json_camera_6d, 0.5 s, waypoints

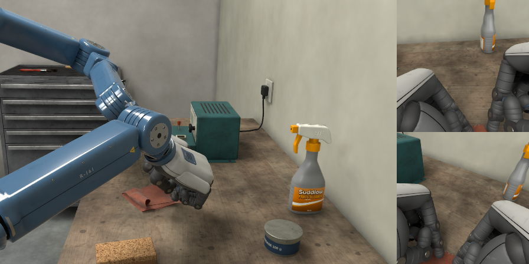R -54 158 951, -25 72 64, 93 0 36, 0, tips 30 62 114, 25 67 177, 9 62 106, -14 57 94, -32 55 85. L -63 156 1008, 12 98 -17, -90 4 -44, 0, tips 30 -62 114, 25 -65 176, 9 -62 106, -14 -57 94, -31 -55 85. Camera 469, 4 -95 -30
{"right": {"position": [-0.054, 0.158, 0.951], "rotation": [-0.259, -0.692, 0.674, 0.932, 0.003, 0.362], "gripper": 0.000, "thumb": [0.030, 0.062, 0.114], "index": [0.025, 0.067, 0.177], "middle": [0.009, 0.062, 0.106], "ring": [-0.014, 0.057, 0.094], "little": [-0.032, 0.055, 0.085]}, "left": {"position": [-0.063, 0.156, 1.008], "rotation": [0.423, -0.207, -0.882, -0.898, 0.037, -0.439], "gripper": 0.000, "thumb": [0.030, -0.062, 0.114], "index": [0.025, -0.065, 0.176], "middle": [0.009, -0.062, 0.106], "ring": [-0.014, -0.057, 0.094], "little": [-0.031, -0.055, 0.085]}}

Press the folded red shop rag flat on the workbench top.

{"right": {"position": [-0.069, 0.160, 0.948], "rotation": [-0.258, -0.695, 0.671, 0.932, 0.003, 0.362], "gripper": 0.000, "thumb": [0.030, 0.062, 0.114], "index": [0.025, 0.068, 0.177], "middle": [0.009, 0.062, 0.106], "ring": [-0.014, 0.057, 0.095], "little": [-0.031, 0.055, 0.086]}, "left": {"position": [-0.063, 0.149, 1.004], "rotation": [0.423, -0.207, -0.882, -0.898, 0.038, -0.439], "gripper": 0.000, "thumb": [0.031, -0.063, 0.115], "index": [0.024, -0.070, 0.178], "middle": [0.009, -0.062, 0.106], "ring": [-0.014, -0.057, 0.095], "little": [-0.031, -0.055, 0.085]}}
